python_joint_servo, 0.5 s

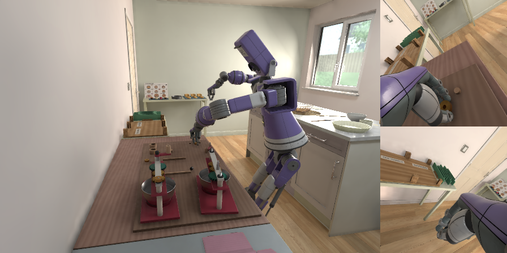R joints 85 107 -58 114 75 -67 44, 374 -519 274, 0 0 -100, 86 -50 0, 0, tips 15 42 124, 23 51 126, 6 51 125, -10 41 60. L joints 99 22 -109 93 63 -33 26, 475 -62 28, 0 0 -100, -50 86 0, 18, tips 15 -26 125, 24 -57 125, 6 -60 125, -10 -41 57. Torso joints 487. Base. Camera 390 1323 542, 9 -96 -28, -100 -9 0
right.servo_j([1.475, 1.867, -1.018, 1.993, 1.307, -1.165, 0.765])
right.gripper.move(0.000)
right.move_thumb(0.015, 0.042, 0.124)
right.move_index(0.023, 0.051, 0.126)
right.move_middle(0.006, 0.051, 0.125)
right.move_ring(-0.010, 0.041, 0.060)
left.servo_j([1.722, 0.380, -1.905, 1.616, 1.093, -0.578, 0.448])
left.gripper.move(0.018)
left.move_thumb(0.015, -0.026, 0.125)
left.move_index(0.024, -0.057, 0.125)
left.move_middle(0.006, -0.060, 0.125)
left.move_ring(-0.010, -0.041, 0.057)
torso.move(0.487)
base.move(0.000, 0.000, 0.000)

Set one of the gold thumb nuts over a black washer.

right.move_thumb(0.015, 0.046, 0.123)
right.move_index(0.023, 0.049, 0.125)
right.move_middle(0.006, 0.049, 0.125)
left.servo_j([1.735, 0.388, -1.897, 1.633, 1.100, -0.588, 0.450])
left.gripper.move(0.003)
left.move_thumb(0.016, -0.040, 0.122)
left.move_index(0.022, -0.052, 0.123)
left.move_middle(0.006, -0.054, 0.123)
left.move_ring(-0.010, -0.042, 0.056)
